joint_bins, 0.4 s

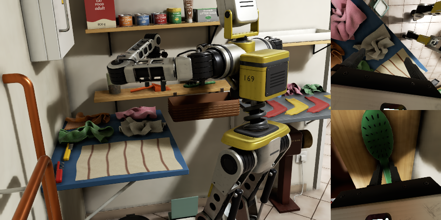R joints 79 33 -76 40 75 -84 -61, 615 -360 95, 10 -4 -99, 92 -38 10, 22. L joints 84 43 -70 112 92 -106 -21, 400 161 212, 0 0 -100, -100 0 0, 110. Torso joints 443. Base. Camera -791 1056 588, 74 -59 -31, -64 -77 -5

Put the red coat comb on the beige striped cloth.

136 134 116 139 138 126 134 29 128 128 128 128 128 128 128 255 128 128 128 128
